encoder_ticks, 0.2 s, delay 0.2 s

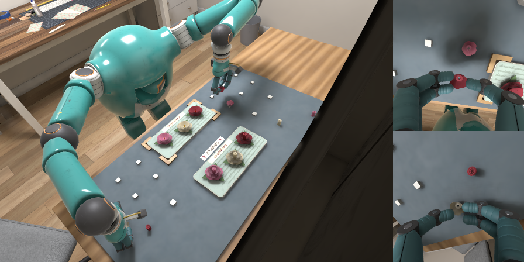R joints 122 65 -79 41 102 -111 26, 608 -401 34, -24 7 -97, 90 -36 -25, 12, tips 0 -15 130, 12 14 131, -12 14 130. L joints 145 81 -90 125 -64 89 -2, 408 182 67, 0 1 -100, 27 -96 -1, 18, tips 0 20 129, 12 -15 131, -12 -15 131. Torso joints 319. Base. Camera 946 -353 715, -52 37 -77, 65 76 -7
3434,2792,1146,2516,3208,784,2348,12,0,-15,130,12,14,131,-12,14,130,3698,2968,1026,3465,1324,3056,2028,18,0,20,129,12,-15,131,-12,-15,131,319,0,0,2048

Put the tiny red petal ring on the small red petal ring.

3463,2780,1148,2479,3193,752,2332,12,0,-15,130,12,14,131,-12,14,130,3714,2775,1060,3412,1347,3022,2119,16,0,19,129,12,-14,131,-12,-15,131,319,0,0,2048
